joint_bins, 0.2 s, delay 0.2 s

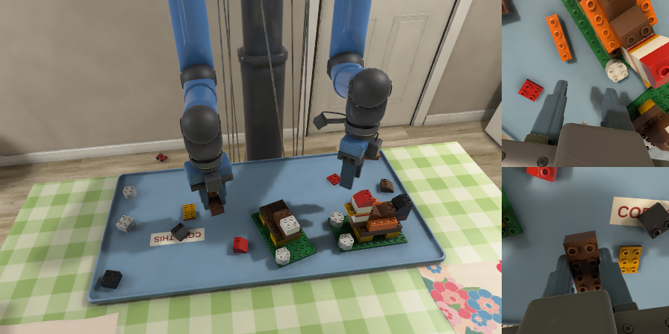R joints -3 8 102 0 -110 -12, 459 -193 79, 0 -1 -100, 27 -96 1, 30. L joints -12 8 108 0 -111 61, 464 131 117, 10 -2 -99, 75 -65 9, 39. Torso joints 829. Base. Camera 975 -134 674, -72 5 -69, 10 99 -4

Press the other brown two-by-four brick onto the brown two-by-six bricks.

109 136 118 127 129 145 0 148 120 127 127 131 134 126 128 128 128 128
